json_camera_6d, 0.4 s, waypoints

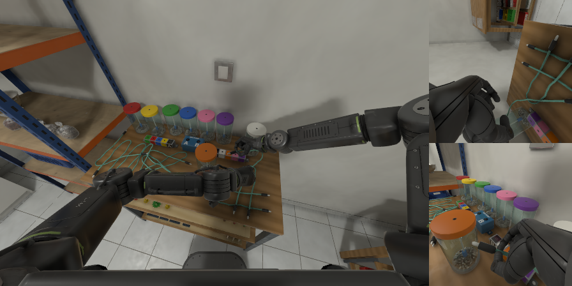R 95 41 628, -55 66 50, -28 -72 64, 0, tips 15 31 90, 16 44 92, 5 38 52, -9 35 47, -18 35 42. L 99 115 541, 0 -12 99, -98 -20 -2, 15, tips 14 -20 90, 14 -59 91, 6 -36 62, -8 -34 55, -18 -33 50. Base. Head 0 49. Camera 673, 0 -66 -75
{"right": {"position": [0.095, 0.041, 0.628], "rotation": [-0.787, -0.215, -0.579, -0.275, -0.717, 0.641], "gripper": 0.000, "thumb": [0.015, 0.031, 0.090], "index": [0.016, 0.044, 0.092], "middle": [0.005, 0.038, 0.052], "ring": [-0.009, 0.035, 0.047], "little": [-0.018, 0.035, 0.042]}, "left": {"position": [0.099, 0.115, 0.541], "rotation": [-0.202, 0.973, 0.115, -0.979, -0.201, -0.019], "gripper": 0.015, "thumb": [0.014, -0.020, 0.090], "index": [0.014, -0.059, 0.091], "middle": [0.006, -0.036, 0.062], "ring": [-0.008, -0.034, 0.055], "little": [-0.018, -0.033, 0.050]}, "base": [0.000, 0.000, 0.000], "head": [-0.001, 0.849]}

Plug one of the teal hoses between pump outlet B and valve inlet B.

{"right": {"position": [0.096, -0.030, 0.536], "rotation": [-0.599, -0.175, -0.782, -0.519, -0.658, 0.545], "gripper": 0.000, "thumb": [0.020, 0.058, 0.067], "index": [0.023, 0.018, 0.065], "middle": [0.005, 0.038, 0.052], "ring": [-0.009, 0.036, 0.047], "little": [-0.018, 0.034, 0.043]}, "left": {"position": [0.094, 0.122, 0.554], "rotation": [-0.168, 0.980, 0.108, -0.985, -0.163, -0.053], "gripper": 0.015, "thumb": [0.014, -0.020, 0.090], "index": [0.014, -0.059, 0.091], "middle": [0.006, -0.036, 0.063], "ring": [-0.008, -0.034, 0.055], "little": [-0.018, -0.033, 0.051]}, "base": [0.000, 0.000, 0.000], "head": [0.001, 0.848]}
